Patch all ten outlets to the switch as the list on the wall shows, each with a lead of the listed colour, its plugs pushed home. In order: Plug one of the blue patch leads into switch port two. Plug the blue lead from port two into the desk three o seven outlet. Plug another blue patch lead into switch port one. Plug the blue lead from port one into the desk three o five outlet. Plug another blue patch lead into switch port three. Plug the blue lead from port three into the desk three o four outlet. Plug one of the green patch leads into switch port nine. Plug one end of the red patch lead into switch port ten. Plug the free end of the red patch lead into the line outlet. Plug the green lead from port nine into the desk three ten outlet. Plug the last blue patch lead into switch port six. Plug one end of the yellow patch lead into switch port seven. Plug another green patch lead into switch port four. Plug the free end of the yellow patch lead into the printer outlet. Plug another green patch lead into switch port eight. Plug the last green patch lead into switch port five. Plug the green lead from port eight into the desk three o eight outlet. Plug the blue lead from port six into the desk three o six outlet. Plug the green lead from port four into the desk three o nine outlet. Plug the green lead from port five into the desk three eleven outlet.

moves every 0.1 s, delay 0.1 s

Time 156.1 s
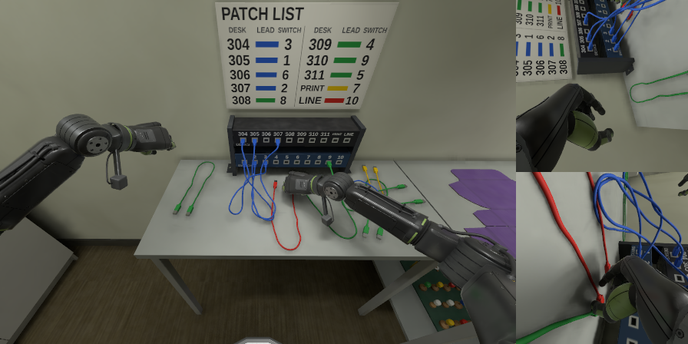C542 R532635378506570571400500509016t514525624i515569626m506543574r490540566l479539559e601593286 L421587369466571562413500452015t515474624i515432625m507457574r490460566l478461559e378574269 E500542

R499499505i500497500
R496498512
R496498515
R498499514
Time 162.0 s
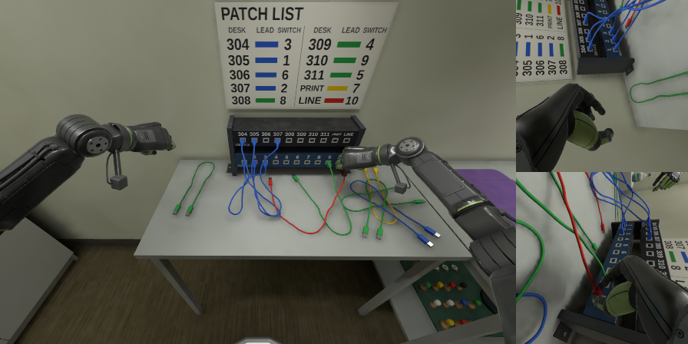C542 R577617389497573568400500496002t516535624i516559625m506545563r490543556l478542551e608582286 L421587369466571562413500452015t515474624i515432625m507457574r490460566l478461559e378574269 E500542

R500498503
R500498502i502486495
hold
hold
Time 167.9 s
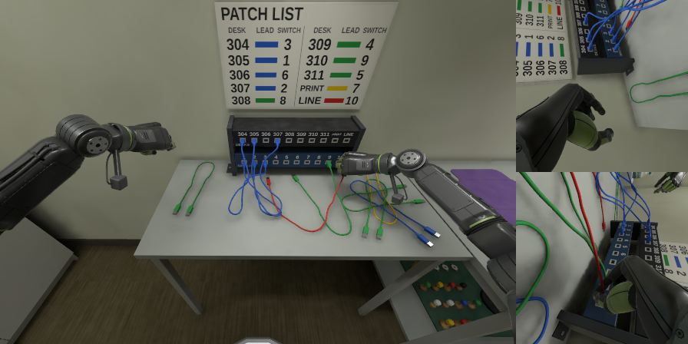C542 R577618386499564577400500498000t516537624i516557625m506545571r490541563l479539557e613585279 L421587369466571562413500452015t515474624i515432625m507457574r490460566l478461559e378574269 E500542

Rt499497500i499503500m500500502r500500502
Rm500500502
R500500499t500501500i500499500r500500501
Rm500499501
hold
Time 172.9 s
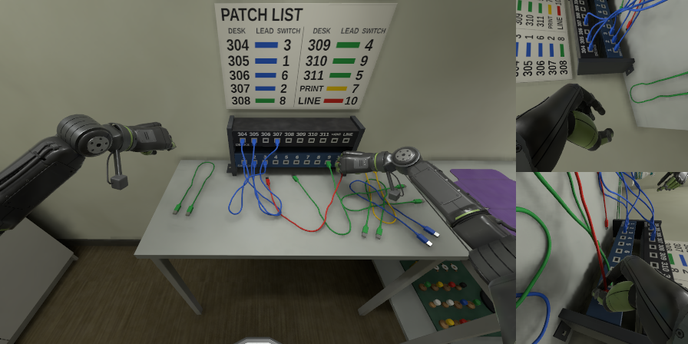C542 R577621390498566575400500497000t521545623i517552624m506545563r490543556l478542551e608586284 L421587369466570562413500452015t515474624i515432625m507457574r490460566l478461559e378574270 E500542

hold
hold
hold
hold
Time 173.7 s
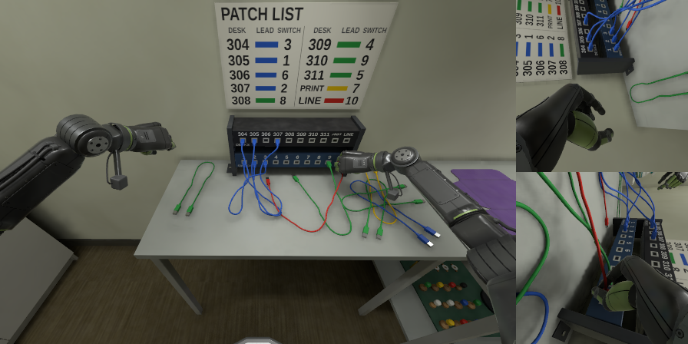C542 R577620391499565576400500498000t524547622i517552624m506545563r490543556l478542551e609586283 L421587369466571562413500452015t515474624i515432625m507457574r490460566l478461559e378574269 E500542

R500493495t491484503i498511501m500500507r500498506l501498505
R501492494m500500503
R502489493t492487502i499508501m500500502r500500502l500500502
R501488494t490492500m500500502r500500502l500500502
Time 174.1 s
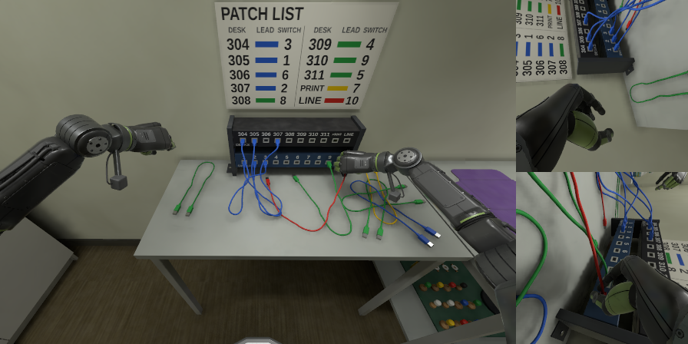C542 R577617389499564577400499499006t516532625i515562625m507544571r490541562l479539556e611585280 L421587369466570562413500452015t515474624i515432625m507457574r490460566l478461559e378574269 E500542

R499495494t498498500i500501500r500500502
R500497496t500501500m500500502r500500502l501499503
R500499498r500500502l500500502
Ri500499500
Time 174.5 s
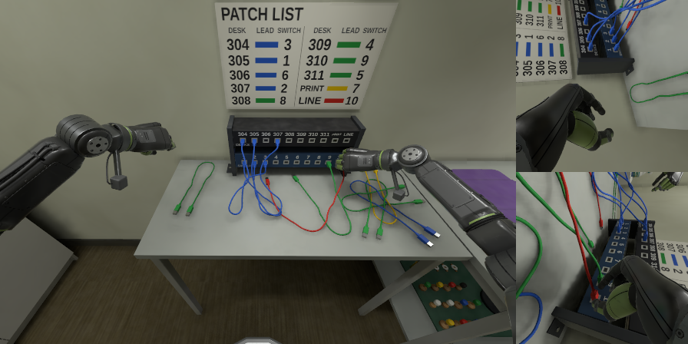C542 R577615387499564577400499499008t514530624i515564625m507544574r490541565l479539559e612585280 L421587369466571562413500452015t515474624i515432625m507457574r490460566l478461559e378574269 E500542

Rr500499501
Rl501500500
R499503498t501509498i501492498m500500499l501500499
R499506498t501501500i500499500m499500500l501500500
R499504498t502511497i502490497m500500499r500500499l500500499
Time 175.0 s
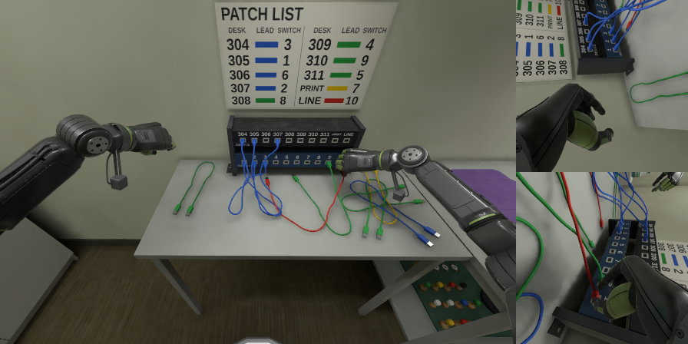C542 R577617387499564577400499499002t515534624i516559625m507544574r490540566l479539559e612585279 L421587369466571562413500452015t515474624i515432625m507457574r490460566l478461559e378574269 E500542

Rt500497501i499503501m500500501r500500501l500500501
hold
Rt499494502r500500501
Rt499503501i500498501
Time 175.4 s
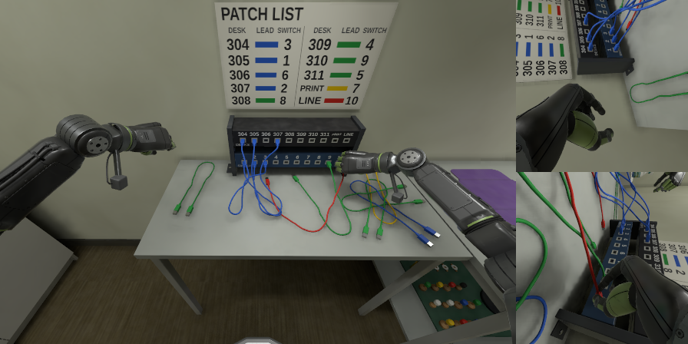C542 R577617387499564577400499499005t515533624i515561625m507544574r490540567l479539560e612586279 L421587369466571562413500452015t515474624i515432625m507457574r490460566l478461559e378574269 E500542

Rt500505500i501496500
Rt500507499i501495500
Rt500503499i500497499l500500499
Rt501509497i501491497m500500499r500500498
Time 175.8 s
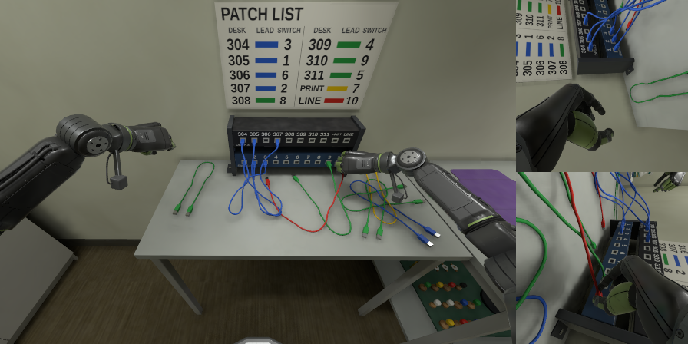C542 R577617387499564577400499499001t515536625i516559626m507544574r490540567l479539560e612586279 L421587369466571562413500452015t515474624i515432625m507457574r490460566l478461559e378574269 E500542

Rm500500497r500500497l500500497
hold
Rt500507498m500500497r500501498
Rt500508497i501492497m500500497r500501498l501501498
Rt500509497i501490497m500500497r500501497l501501498
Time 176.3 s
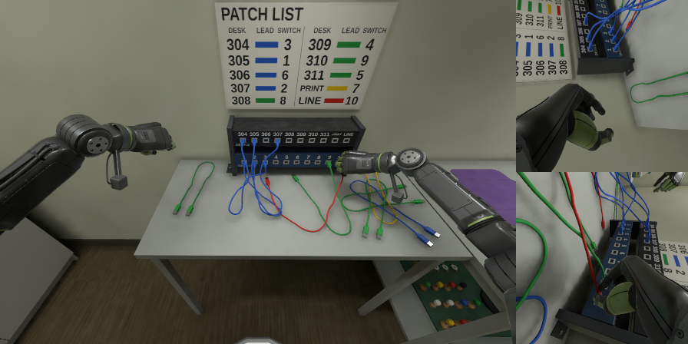C542 R577617387499564577400499499000t516539624i516557625m507544570r490541562l479540556e612586279 L421587369466571562413500452015t515474624i515432625m507457574r490460566l478461559e378574269 E500542

Rt501510497i502489497m500500497l500501498
R500499500t501511496i502488496m500500497r500500497l500500498
R500499503t500513496i502488495m500500497r500501498l500500498
R500499505t500514495i502486494
R501498507t500515494i502485494
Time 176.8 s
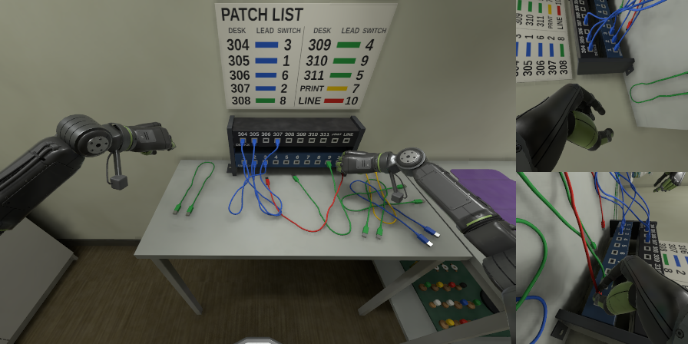C542 R577618388499565576400499499000t516539624i516556625m507544566r490542559l479540554e611586281 L421587369466570562413500452015t515474624i515432625m507457574r490460566l478461559e378574270 E500542

R501498509t501516494i503484494m500500501
R501498510t501517493i503483493
R501498509t500518493i503482492l500500501
R502497509t500519493i503481492
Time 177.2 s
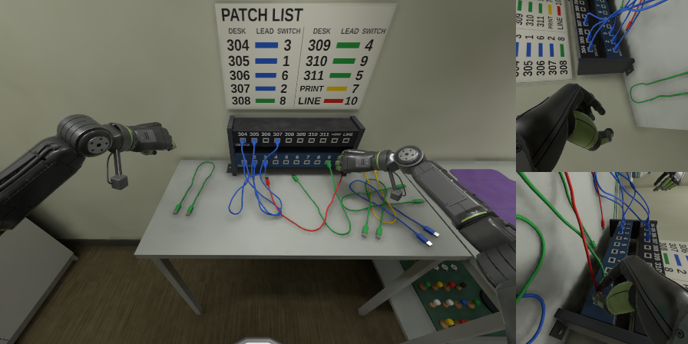C542 R577617389498565576400499498000t517540624i516555625m507544567r490542559l478540554e610586283 L421587370466570562413500452015t515474624i515432625m507457574r490460566l478461559e378574270 E500542

R502497510t500520492i503482492
Rt501521491i504481491
Ri502479490
Rt497523490l501500499
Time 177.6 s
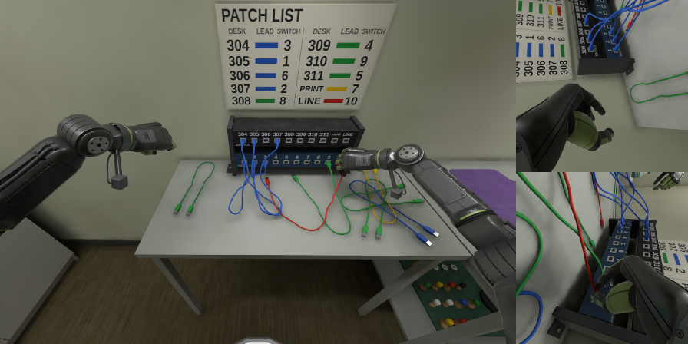C542 R577617390498566576400499498000t518540624i518555625m507544567r490542559l478540554e610585283 L421587370466570562413500452015t515474624i515432625m507457574r490460566l478461559e378574270 E500542

Rt500524489i503478489m500500499
Rt501525489i504477489
Rt501526488i504476488r500500499
hold
R500498504t500518492i502483492m500500501r500500501l500500501
R499499499t498502498i499498498m500499505r499500503l501499502
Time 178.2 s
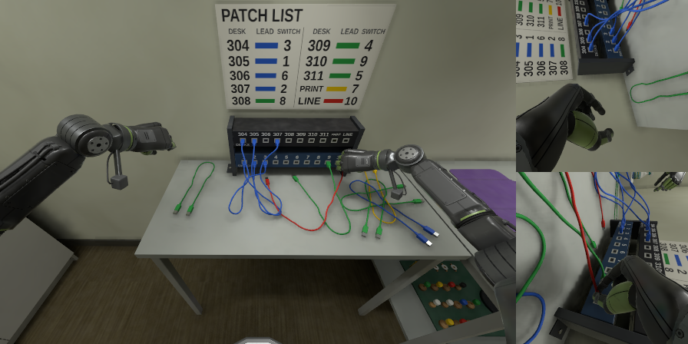C542 R577617389498565576400500498000t517540624i516555625m507544566r490542559l479540554e610585283 L421587370466570562413500452015t515474624i515432625m507457574r490460566l478461559e378574270 E500542

R499499499t498491501i499508501m500499506r500499504l500499505
R499496496500500500500t499489501i499510501m499501504
R497486482500497500500t498488501i498512501m499500502r500500502l500500504
R494479467499493500500t499493500m500500502r500500502l500500502
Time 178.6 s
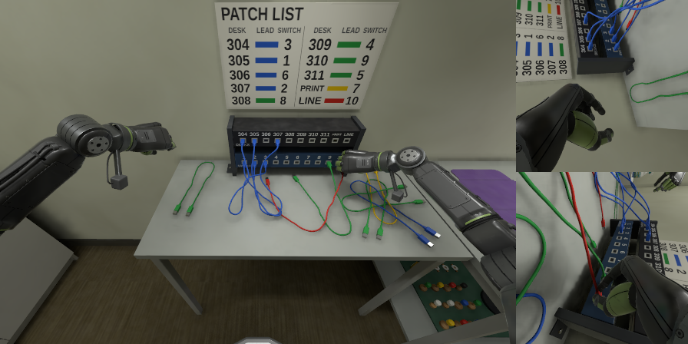C542 R576615385497565576400500497009t515530624i515563625m506544572r490541563l479539558e613585278 L421587369466571562413500452015t515474624i515432625m507457574r490460566l478461559e378574269 E500542

R485486462497489499500t500499500i500502500m500500502e516490482
R475498464496485498500i500499500m500500502r500500502
R470505467496483498500r500500502
R469508469496483499500r500499501
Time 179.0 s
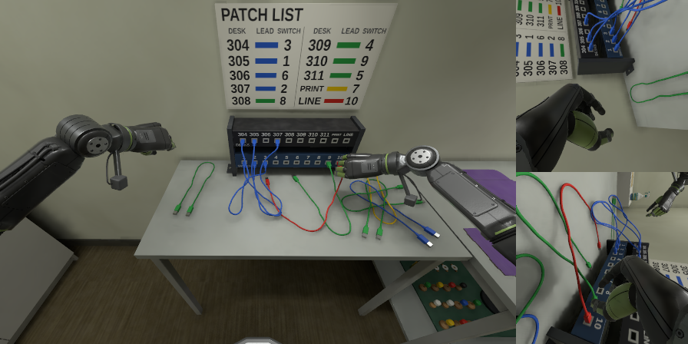C542 R568613371486568572402502479011t515529624i515565625m506544574r490541565l479539559e618583273 L421587369466570562413500452015t515474624i515432625m507457574r490460566l478461559e378574269 E500542

R470507469496483499500r500499501
R469507468496483498500
R469507468496483498500
R469507469496483499500
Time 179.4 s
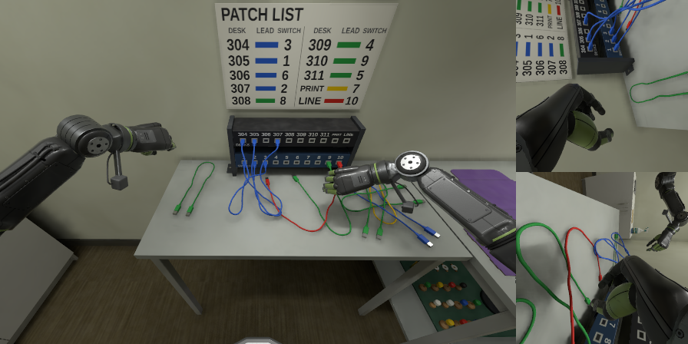C542 R554617357471573562411502455010t515529624i515565625m506544574r490540566l479539559e617584273 L421587369466571562413500452015t515474624i515432625m507457574r490460566l478461559e378574269 E500542

R469507469496483499500e495503507
R470507470496483498500
R470507471496483498500
R470510473496484498500
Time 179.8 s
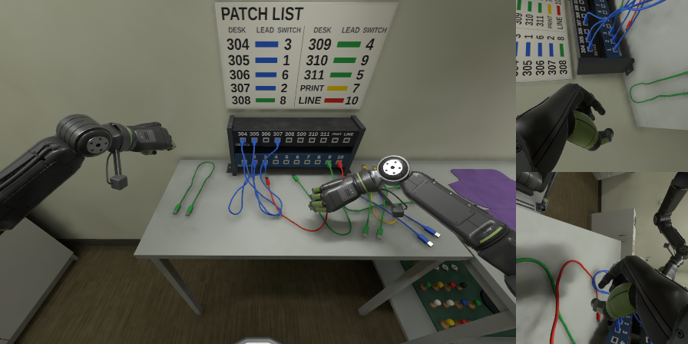C542 R541620343458577548425501433010t515529624i515565625m506544574r490540566l479539559e614586276 L421587369466571562413500452015t515474624i515432625m507457574r490460566l478461559e378574269 E500542

R477517486498488499500
R485521499499493499500
R493515502499497500500
hold
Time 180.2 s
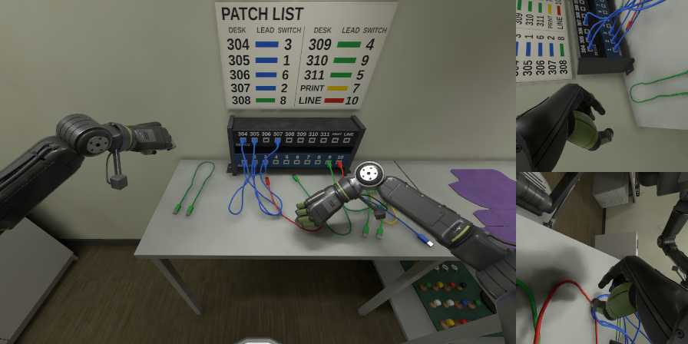C542 R531628338453579539437500422010t515529624i515565625m506544574r490540566l479539559e609590280 L421587369466571562413500452015t515474624i515432625m507457574r490460566l478461559e378574269 E500542

R501499499500500500500
hold
R500499499
hold
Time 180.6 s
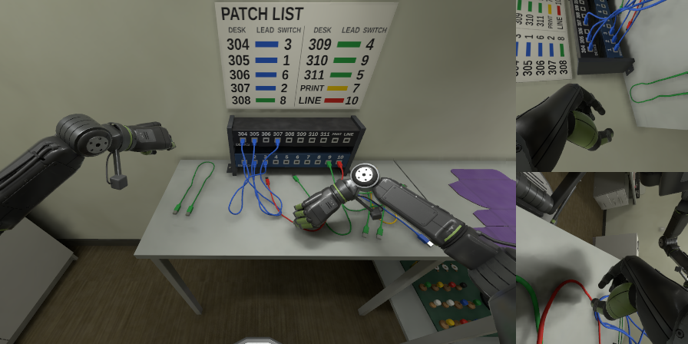C542 R531629338453579539437500422010t515529624i515565625m506544574r490540566l479539559e609590280 L421587369466571562413500452015t515474624i515432625m507457574r490460566l478461559e378574269 E500542

hold
R500499500
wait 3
R497506501t500504499i500497499
R494513503t501517495i502485496m500500498r500501498l500500498
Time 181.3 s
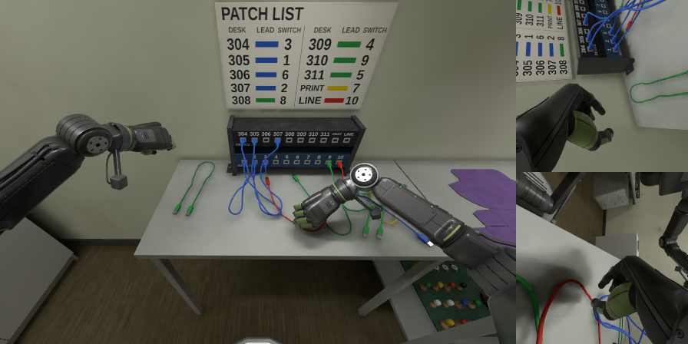C542 R530630338452579539437500422009t515530624i515564625m506544574r490540566l479539559e608591280 L421587369466571562413500452015t515474624i515432625m507457574r490460566l478461559e378574269 E500542

R496513502t500506499i501496499m500500499r500500499l501500500
R499510500t502517494i503484494m500500498r500500498l500500498
R500507499t500498501i500501501m500500501r500500501l500500501
R501504499t501512496i502488496m500500498r500500499l500500499
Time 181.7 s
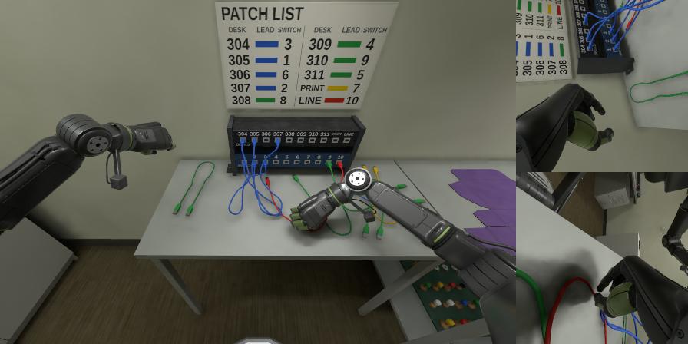C542 R529635339453579538437500422000t516542621i517553622m506544573r490540565l479539558e606593281 L421587369466571562413500452015t515474624i515432625m507457574r490460566l478461559e378574269 E500542

R501501499t499493503i498508503m500500501r500500501l500500501
Rt499489503i498509503m500500501r500500501
Rt499486503i498511503l500500501
Ri498509502
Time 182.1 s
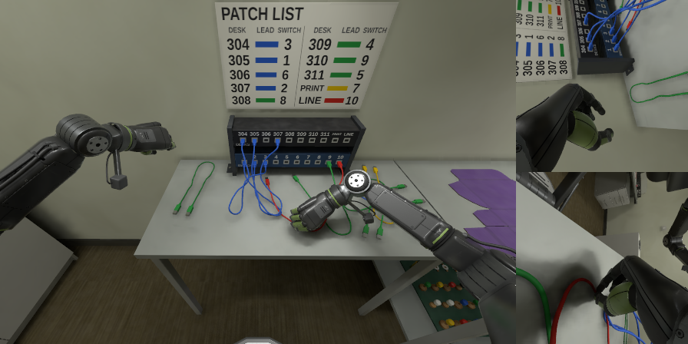C542 R529635339452579539437500422001t515535624i516558624m506544574r490540566l478539559e606593281 L421587369466571562413500452015t515474624i515432625m507457574r490460566l478461559e378574269 E500542

Rt500503501i500500502
Ri500497501
R500501499t501507500i501495500
Rt500508499i501491499
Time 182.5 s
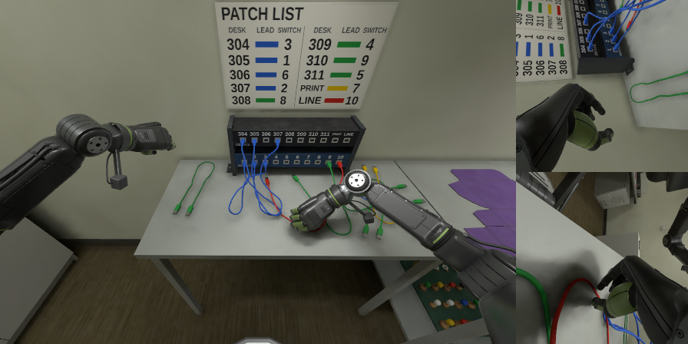C542 R529635339452579539437500422002t515535625i515560627m506544574r490540566l478539559e606593281 L421587369466571562413500452015t515474624i515432625m507457574r490460566l478461559e378574269 E500542

Rt500507499
Ri501492499
Ri501492498
Rt501509497i502486496m500500498r500500498l501500499
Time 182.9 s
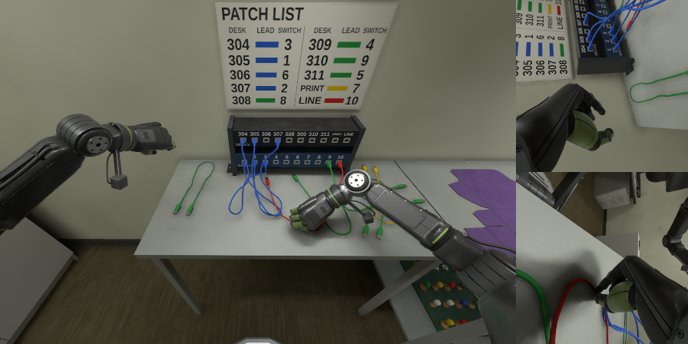C542 R529635339452579538437500422000t515541624i516556627m506544574r490540566l478539559e606594281 L421587369466571562413500452015t515474624i515432625m507457574r490460566l478461559e378574270 E500542

Rt502515494i504480492m500500497r500500497l501500497
Rt502517493i504479491m500500497
Rm500500497r500500497
Ri504481492m500500497l500500498
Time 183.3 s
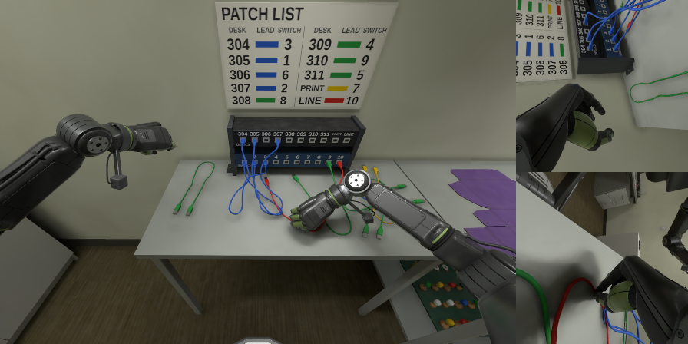C542 R529635339452579539437500422000t515543624i516553626m506544571r490540563l479539557e606594281 L421587369466571562413500452015t515474624i515432625m507457574r490460566l478461559e378574269 E500542

R501500499t501510496i502487495m500500499r500500499l500500499
R501500499499500500500t500499499i500499498m500500503r500500502l500500502
R502500500496500503500t500491500i499507499m500500505r500501504l500499502
R502500501492500507500t500489501i499508500l500500502
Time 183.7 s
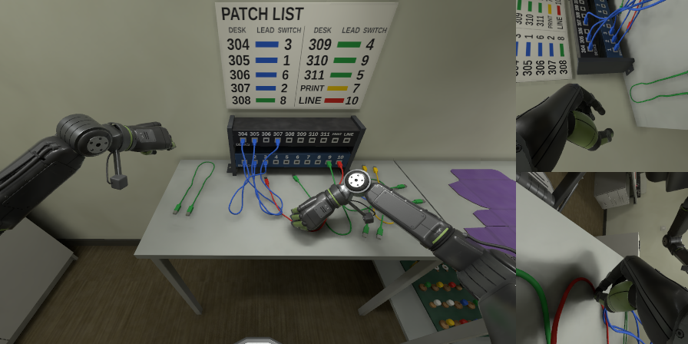C542 R529635339452579537437498422000t515542623i516553625m506544571r490540563l479539557e606594281 L421587369466571562413500452015t515474624i515432625m507457574r490460566l478461559e378574269 E500542

R502501501491500507500t500489501i499509500r500500502l500500502
R501502500493500506500t501492501i500504500e494502504
Rt502492501i500501500
R500502500499500501500t503492502
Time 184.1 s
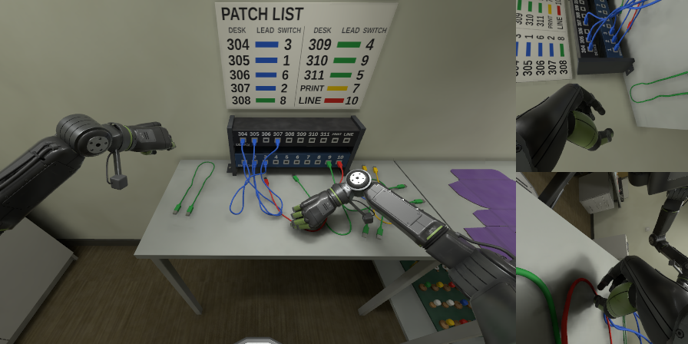C542 R530635339444578528438483423003t513535623i516561625m506544574r491540566l479539559e604595282 L421587369466570562413500452015t515474624i515432625m507457574r490460566l478461559e378574269 E500542

hold
Rt504492503
Rt503498502i500495500
Rt502501501
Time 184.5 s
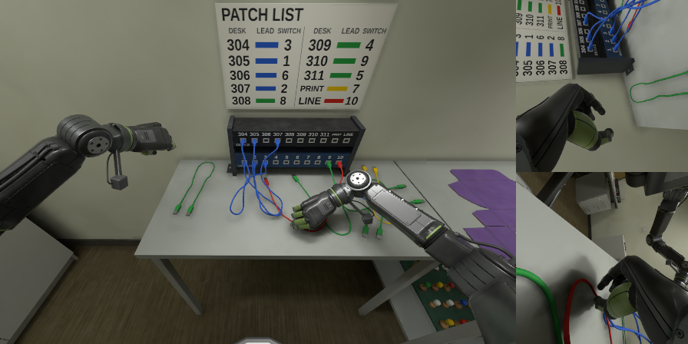C542 R530635339444578528438483423002t513535624i516560625m506544574r491540566l479539559e604595282 L421587369466571562413500452015t515474624i515432625m507457574r490460566l478461559e378574270 E500542

Rt502502501i500495500
Rt502503501i500495500
Rt503502501i501495500
Rt503503501i501495500
